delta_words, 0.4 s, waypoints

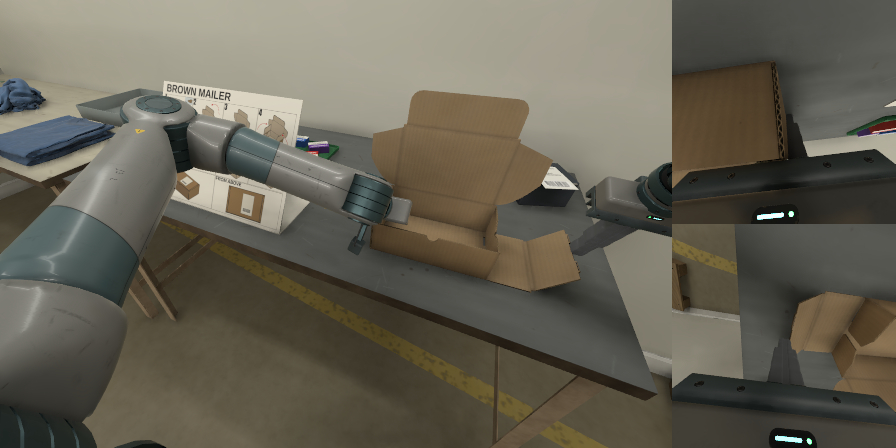R 460 372 386, 7 92 38, -93 -8 36, 0. L 122 420 563, 29 63 72, -93 0 37, 9. Base. Head 20 39. Camera 440, 0 63 78, 100 0 0

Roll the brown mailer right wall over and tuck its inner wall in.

R left 52 down 23 away 27 tipaway 4 tipleft 5 open 1 L left 1 down 4 away 3 tipaway 2 ccw 1 tipright 1 close 2 B500500500
